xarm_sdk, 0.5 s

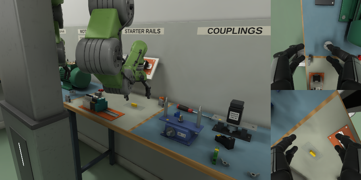R 386 -65 119, -1 1 -100, -81 59 1, 104, tips 19 -60 147, 18 60 147, -18 62 147, -18 -61 147. L 292 547 140, 0 0 -100, 100 0 0, 61, tips 19 38 147, 18 -39 147, -18 -39 147, -18 38 147. Base. Camera -328 -606 439, 75 58 -30, 62 -79 1
right.set_servo_cartesian([386.0, -65.3, 119.4, 179.4, 0.1, -125.8])
right.set_gripper_position(698)
right.move_thumb(18.6, -59.6, 146.7)
right.move_index(18.4, 60.0, 147.1)
right.move_middle(-18.4, 62.2, 146.9)
right.move_ring(-18.4, -61.4, 146.6)
left.set_servo_cartesian([292.3, 547.3, 139.5, -179.8, 0.1, 89.8])
left.set_gripper_position(408)
left.move_thumb(18.5, 38.0, 146.6)
left.move_index(18.4, -38.6, 146.7)
left.move_middle(-18.4, -38.6, 146.7)
left.move_ring(-18.4, 38.3, 146.7)
base.move(0.0, 0.0, 0.0)

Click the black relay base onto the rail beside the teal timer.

right.set_servo_cartesian([425.4, -183.5, 122.3, 179.9, -0.2, -151.5])
right.set_gripper_position(704)
right.move_thumb(18.6, -60.1, 146.1)
right.move_index(18.4, 60.3, 147.0)
right.move_middle(-18.4, 60.2, 146.9)
right.move_ring(-18.4, -60.0, 146.6)
left.set_servo_cartesian([292.3, 547.2, 139.5, -179.8, 0.0, 89.8])
left.set_gripper_position(412)
left.move_thumb(18.5, 38.2, 146.6)
left.move_index(18.4, -39.3, 146.8)
left.move_middle(-18.4, -38.6, 146.8)
left.move_ring(-18.4, 38.2, 146.8)
base.move(0.1, -0.1, 0.0)
